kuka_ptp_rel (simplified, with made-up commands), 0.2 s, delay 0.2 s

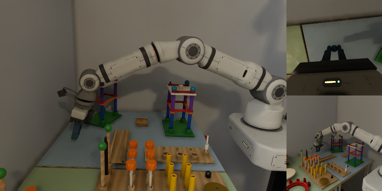R joints -11 63 51 -3 51 12, 837 135 46, 27 0 -96, 2 -100 0, 21. Torso joints 404. Camera 585 856 433, 0 -96 -29, -100 -1 4

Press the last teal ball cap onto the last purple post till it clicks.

PTP_REL {A1 1.80, A2 -7.82, A3 11.13, A4 0.53, A5 -3.38, A6 -2.01}
GRIP(0.3)
